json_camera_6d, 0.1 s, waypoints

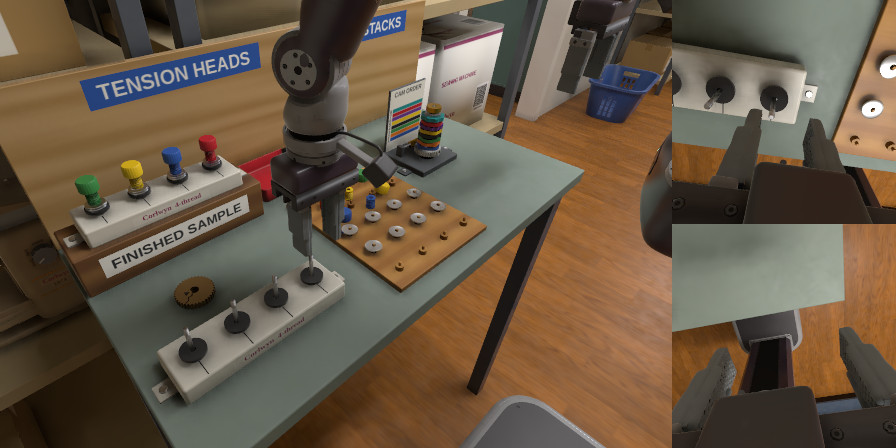R 421 -252 715, 0 78 62, 74 -42 53, 94. L -24 15 545, -1 79 62, 75 -40 53, 39. Base. Camera 454, 1 -78 -62
{"right": {"position": [0.421, -0.252, 0.715], "rotation": [-0.675, -0.459, 0.578, 0.738, -0.416, 0.532], "gripper": 0.094}, "left": {"position": [-0.024, 0.015, 0.545], "rotation": [-0.663, -0.467, 0.585, 0.749, -0.404, 0.525], "gripper": 0.039}, "base": [0.000, 0.000, 0.000]}

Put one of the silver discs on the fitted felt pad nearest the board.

{"right": {"position": [0.421, -0.252, 0.715], "rotation": [-0.675, -0.460, 0.577, 0.738, -0.414, 0.533], "gripper": 0.094}, "left": {"position": [0.044, -0.003, 0.608], "rotation": [-0.661, -0.464, 0.589, 0.750, -0.408, 0.521], "gripper": 0.039}, "base": [0.000, 0.000, 0.000]}
